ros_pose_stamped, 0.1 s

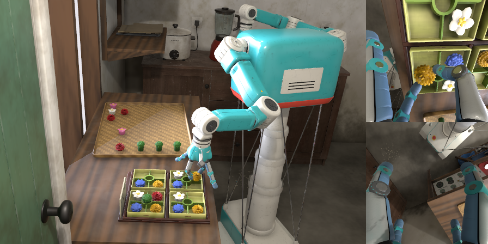R 353 21 280, 0 0 -100, 0 100 0, 126, tips 0 -73 123, 72 0 123, 0 72 123, -72 0 123. L -334 536 70, 10 5 -99, -44 90 0, 30, tips 0 21 123, 90 0 114, 0 -22 123, -91 0 113. Base. Camera -1352 978 792, 84 -32 -43, -33 -94 5
right_pose: {position: {x: 0.3530, y: 0.0208, z: 0.2801}, orientation: {x: 0.000, y: -1.000, z: 0.000, w: 0.001}}
right_gripper: {position: 0.1261}
right_thumb: {thumb_x: 0.0000, thumb_y: -0.0726, thumb_z: 0.1232}
right_index: {index_x: 0.0724, index_y: 0.0000, index_z: 0.1233}
right_middle: {middle_x: 0.0000, middle_y: 0.0724, middle_z: 0.1233}
right_ring: {ring_x: -0.0724, ring_y: 0.0000, ring_z: 0.1233}
left_pose: {position: {x: -0.3342, y: 0.5359, z: 0.0699}, orientation: {x: -0.226, y: 0.972, z: 0.013, w: 0.054}}
left_gripper: {position: 0.0296}
left_thumb: {thumb_x: 0.0000, thumb_y: 0.0214, thumb_z: 0.1233}
left_index: {index_x: 0.0895, index_y: 0.0000, index_z: 0.1142}
left_middle: {middle_x: 0.0000, middle_y: -0.0216, middle_z: 0.1227}
left_ring: {ring_x: -0.0907, ring_y: 0.0000, ring_z: 0.1133}
base: {forward: 0.0000, left: 0.0000, turn_left: 0.000}

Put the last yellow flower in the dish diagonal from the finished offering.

right_pose: {position: {x: 0.3531, y: 0.0208, z: 0.2800}, orientation: {x: 0.000, y: -1.000, z: 0.000, w: 0.001}}
left_pose: {position: {x: -0.3348, y: 0.5366, z: 0.0670}, orientation: {x: -0.226, y: 0.972, z: 0.013, w: 0.054}}
left_gripper: {position: 0.0148}
left_thumb: {thumb_x: 0.0000, thumb_y: 0.0196, thumb_z: 0.1226}
left_index: {index_x: 0.0930, index_y: 0.0000, index_z: 0.1104}
left_middle: {middle_x: 0.0000, middle_y: -0.0189, middle_z: 0.1218}
left_ring: {ring_x: -0.0934, ring_y: 0.0000, ring_z: 0.1109}
base: {forward: 0.0003, left: 0.0000, turn_left: 0.000}
